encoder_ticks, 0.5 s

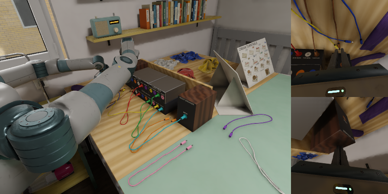R joints 86 -3 -64 28 62 -52 22, 973 31 196, 65 32 -69, -21 95 24, 2. L joints 81 22 -87 77 60 -64 46, 826 77 59, 51 -14 -85, 26 97 0, 12. Torso joints 671. Base. Camera -64 -543 595, 77 35 -53, 38 -92 -7
3024,2011,1324,2367,2758,1459,2300,2,2975,2299,1054,2926,2733,1322,2569,12,671,0,0,2048

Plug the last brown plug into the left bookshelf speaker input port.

3023,1983,1336,2296,2781,1464,2254,7,2944,2254,1038,2966,2587,1241,2828,13,669,0,0,2048
